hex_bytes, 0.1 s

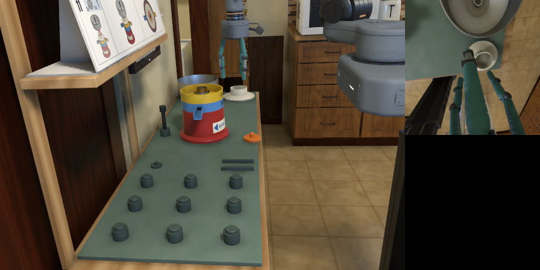R 108 322 1375, 0 100 -1, -49 0 87, 82. Camera 434, -2 38 93, 100 6 0

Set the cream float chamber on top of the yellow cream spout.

78F86B85F7FB80E8625BA
